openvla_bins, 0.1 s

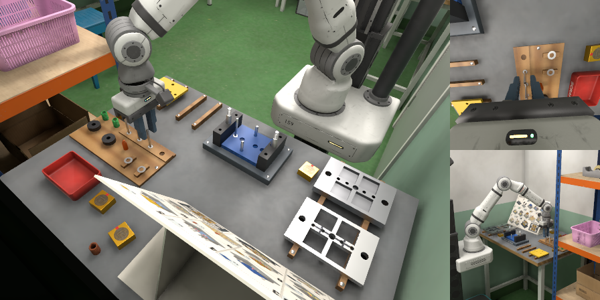R -188 -47 673, -5 67 74, -58 59 -57, 22. Camera 545, 6 -67 -74

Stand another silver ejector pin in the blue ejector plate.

127 130 130 128 128 128 50
